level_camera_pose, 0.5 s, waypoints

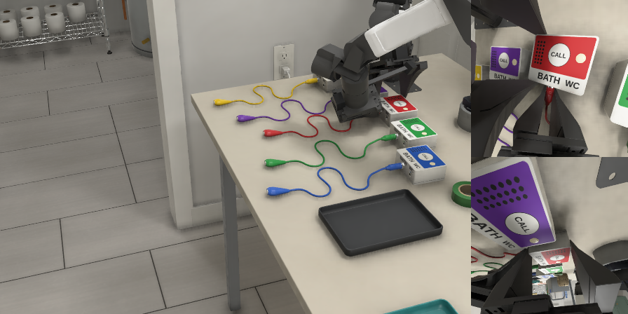R 346 684 1329, 12 88 -46, 96 1 26, 70. L 306 696 1288, 17 84 51, 23 47 -85, 14. Camera 716, -2 53 85, 100 3 0
R587671582512588454596501526070 L576674572517584551523547415014

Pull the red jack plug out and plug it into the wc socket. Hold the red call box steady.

R584671582512588454597500526060 L574674571517584552522548415002
